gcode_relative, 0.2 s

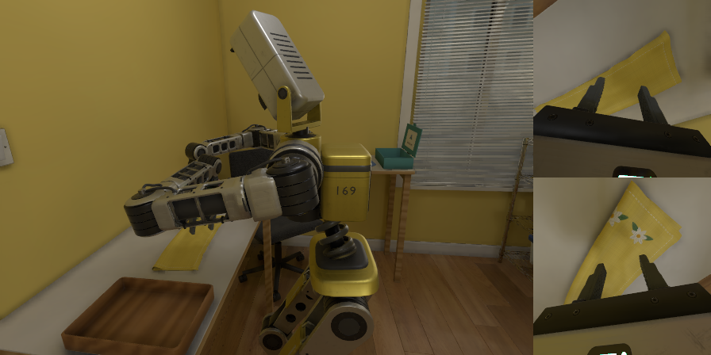R 427 -242 887, 5 0 -100, -65 -76 -4, 55. L 353 -65 887, 21 -1 -98, 64 75 13, 55. Base. Camera 16 755 1302, 14 -95 -29, -99 -14 -4

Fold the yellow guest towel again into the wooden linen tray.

T1 G91 G1 X9.8 Y15.0 Z-1.8 A0.6 B1.6 C7.1 S55.1
T2 G91 G1 X2.5 Y-14.6 Z-2.1 A-1.0 B0.6 C7.2 S55.4
